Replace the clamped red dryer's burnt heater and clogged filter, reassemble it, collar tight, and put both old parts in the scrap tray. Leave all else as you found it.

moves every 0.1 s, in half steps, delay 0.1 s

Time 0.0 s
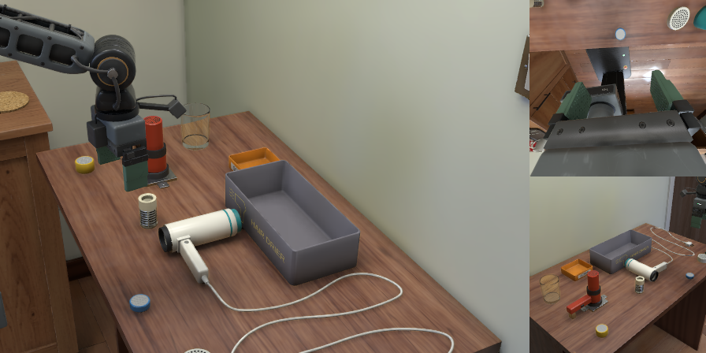C531 R443656513500600500557500418094e362586499

hold
B501500503
B503500509
B507500519
B510500529
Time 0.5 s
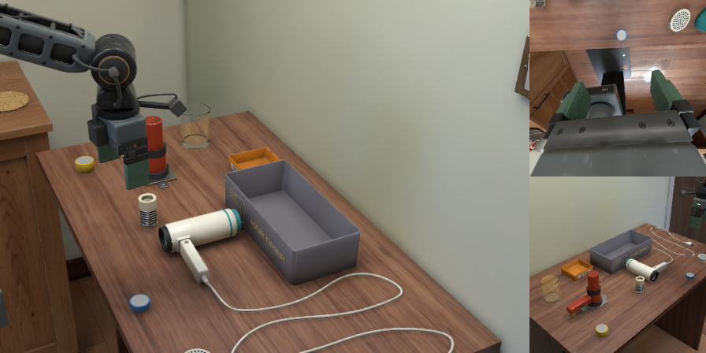C531 R443656515500600500558500419094e362586500

R501500502 B513500538
B516501546
B519501554
R501500502 B521501559
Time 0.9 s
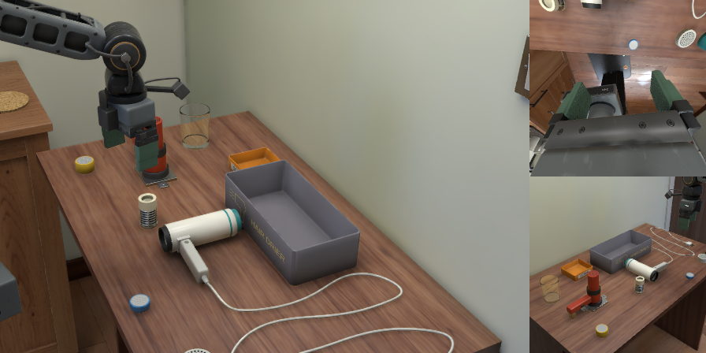C531 R444656531500600500567500426094e365586506

R499500503 B523501564
B526502571
B527502576
B528502578
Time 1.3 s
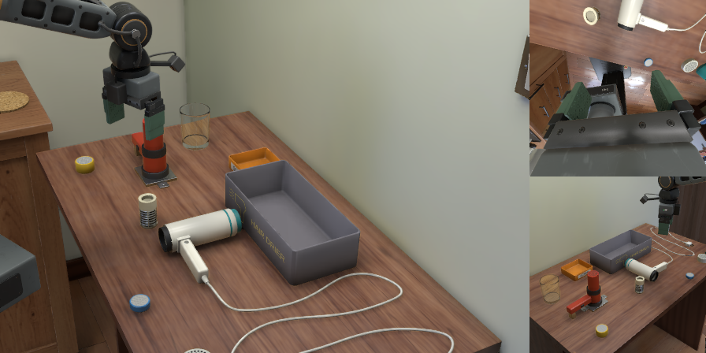C531 R441656559500600500581500441094e369586517

B529502579
B529502582
B529502582
B529502580
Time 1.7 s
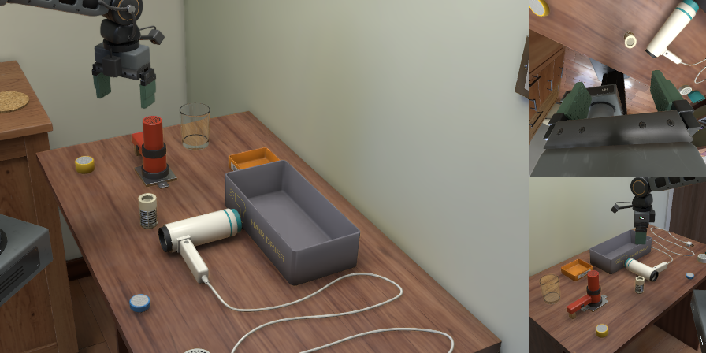C531 R431656590500600500593500463094e371586532

B528502578
B527502575
B525502571
B524502566
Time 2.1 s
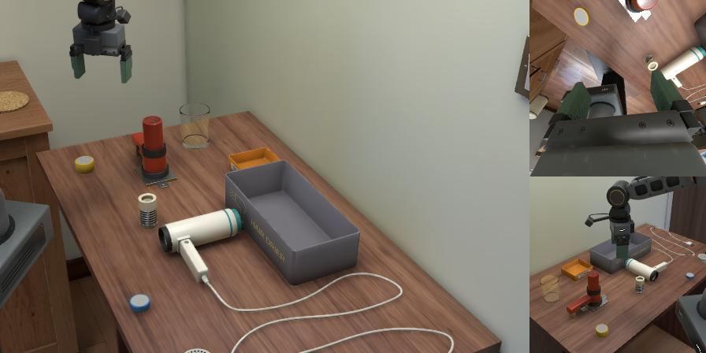C531 R414656616500600500599500485094e369586546

B521502559
B519502552
B516501544
R502500499 B514501536
